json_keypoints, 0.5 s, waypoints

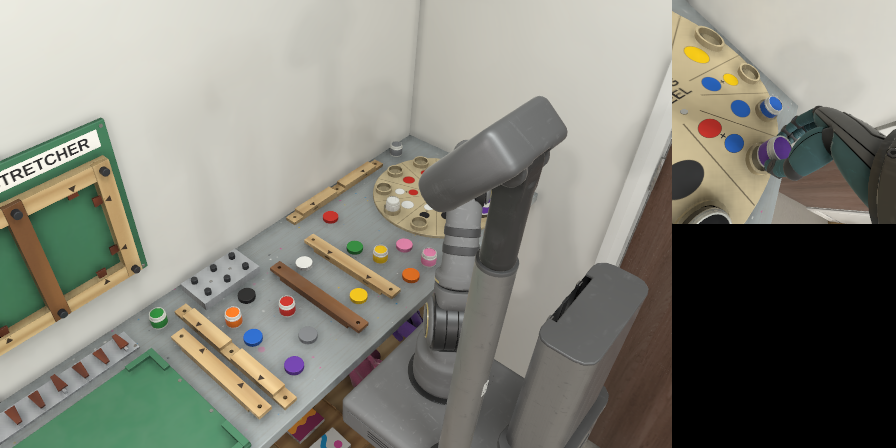R 265 -459 47, 0 0 -100, -18 -98 0, 29, tips 13 17 104, 18 60 105, 3 59 106. Base. Camera -278 677 1019, 52 -55 -65, -74 -68 -1
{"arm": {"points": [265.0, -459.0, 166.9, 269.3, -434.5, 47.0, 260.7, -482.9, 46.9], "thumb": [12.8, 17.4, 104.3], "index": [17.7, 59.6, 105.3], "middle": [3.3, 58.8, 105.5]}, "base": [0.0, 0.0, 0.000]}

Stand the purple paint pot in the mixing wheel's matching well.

{"arm": {"points": [266.2, -457.0, 162.2, 269.2, -439.8, 42.2, 263.1, -473.9, 42.2], "thumb": [14.1, 34.5, 99.7], "index": [17.1, 48.9, 102.9], "middle": [3.3, 51.3, 103.2]}}
